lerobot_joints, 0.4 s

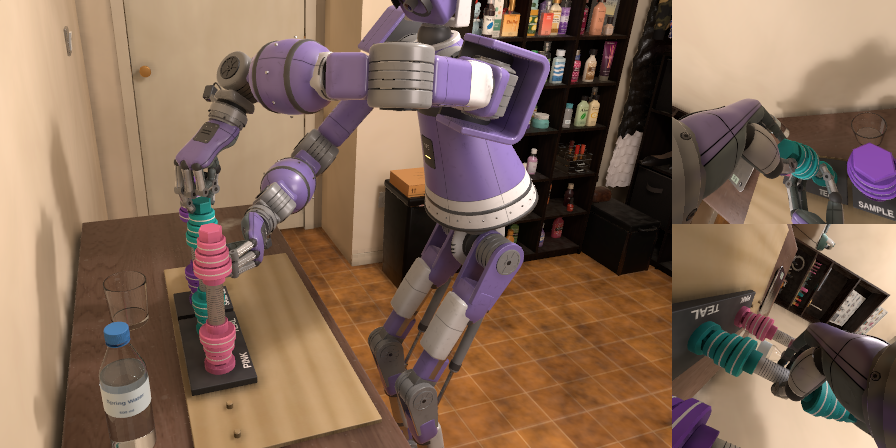R joints 59 6 -66 76 -7 -10 -39, 572 194 159, 95 26 -15, -26 97 0, 26, tips 15 25 125, 21 65 126, 4 66 125, -12 67 121. L joints 124 38 -107 96 65 -84 96, 579 195 288, -1 0 -100, -80 -59 0, 16, tips 16 -25 124, 16 -68 125, 6 -44 71, -10 -40 63. Torso joints 486. Base. Camera 666 1133 677, -30 -85 -42, -95 32 3
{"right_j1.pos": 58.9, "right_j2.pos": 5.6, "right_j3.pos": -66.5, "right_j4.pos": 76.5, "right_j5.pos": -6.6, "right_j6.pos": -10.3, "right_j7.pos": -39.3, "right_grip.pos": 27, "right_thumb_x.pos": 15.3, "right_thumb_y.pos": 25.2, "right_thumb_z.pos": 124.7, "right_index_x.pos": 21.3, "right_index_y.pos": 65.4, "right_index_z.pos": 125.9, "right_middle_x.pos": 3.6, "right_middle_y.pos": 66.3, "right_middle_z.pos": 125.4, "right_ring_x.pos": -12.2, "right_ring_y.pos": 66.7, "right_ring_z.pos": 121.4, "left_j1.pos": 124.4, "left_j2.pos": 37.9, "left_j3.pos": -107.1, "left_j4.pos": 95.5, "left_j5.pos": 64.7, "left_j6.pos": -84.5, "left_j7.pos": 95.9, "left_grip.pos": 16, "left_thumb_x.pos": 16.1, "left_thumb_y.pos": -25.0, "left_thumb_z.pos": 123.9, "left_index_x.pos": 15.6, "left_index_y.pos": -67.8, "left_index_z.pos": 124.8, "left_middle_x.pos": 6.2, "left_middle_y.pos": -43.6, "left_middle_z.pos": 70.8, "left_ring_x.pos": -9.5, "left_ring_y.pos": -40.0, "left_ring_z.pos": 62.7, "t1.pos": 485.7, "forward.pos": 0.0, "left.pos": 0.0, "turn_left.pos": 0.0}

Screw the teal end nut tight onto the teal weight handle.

{"right_j1.pos": 58.9, "right_j2.pos": 5.6, "right_j3.pos": -66.4, "right_j4.pos": 76.4, "right_j5.pos": -6.6, "right_j6.pos": -10.3, "right_j7.pos": -39.3, "right_grip.pos": 23, "right_thumb_x.pos": 15.9, "right_thumb_y.pos": 27.3, "right_thumb_z.pos": 124.0, "right_index_x.pos": 21.2, "right_index_y.pos": 63.1, "right_index_z.pos": 125.4, "right_middle_x.pos": 3.7, "right_middle_y.pos": 65.6, "right_middle_z.pos": 125.2, "right_ring_x.pos": -12.2, "right_ring_y.pos": 66.7, "right_ring_z.pos": 121.4, "left_j1.pos": 122.6, "left_j2.pos": 50.7, "left_j3.pos": -104.1, "left_j4.pos": 97.8, "left_j5.pos": 74.4, "left_j6.pos": -56.3, "left_j7.pos": 42.6, "left_grip.pos": 1, "left_thumb_x.pos": 16.2, "left_thumb_y.pos": -40.6, "left_thumb_z.pos": 120.0, "left_index_x.pos": 17.6, "left_index_y.pos": -52.7, "left_index_z.pos": 120.9, "left_middle_x.pos": 6.3, "left_middle_y.pos": -43.6, "left_middle_z.pos": 66.8, "left_ring_x.pos": -9.5, "left_ring_y.pos": -40.2, "left_ring_z.pos": 58.6, "t1.pos": 485.9, "forward.pos": 0.0, "left.pos": 0.0, "turn_left.pos": 0.0}
